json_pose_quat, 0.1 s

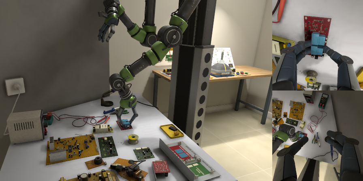R 438 -181 445, 42 4 -91, 1 -100 -3, 50, tips 0 -34 145, 12 33 146, -12 33 146. L 448 59 26, 8 -2 -100, -95 30 -9, 26, tips 0 21 144, 12 -22 146, -12 -23 146. Base. Camera 1020 894 543, -57 -76 -31, -80 60 2
{"right": {"position": [0.438, -0.181, 0.445], "rotation": [0.018, -0.976, -0.004, -0.217], "gripper": 0.050, "thumb": [0.000, -0.034, 0.145], "index": [0.012, 0.033, 0.146], "middle": [-0.012, 0.033, 0.146]}, "left": {"position": [0.448, 0.059, 0.026], "rotation": [0.027, -0.592, 0.805, -0.035], "gripper": 0.026, "thumb": [0.000, 0.021, 0.144], "index": [0.012, -0.022, 0.146], "middle": [-0.012, -0.023, 0.146]}, "base": [0.000, 0.000, 0.000]}

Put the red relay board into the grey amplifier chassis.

{"right": {"position": [0.437, -0.181, 0.445]}, "left": {"position": [0.446, 0.066, 0.056], "rotation": [0.036, -0.592, 0.804, -0.042], "gripper": 0.011, "thumb": [0.000, 0.002, 0.137], "index": [0.012, -0.005, 0.140], "middle": [-0.012, -0.006, 0.140]}}
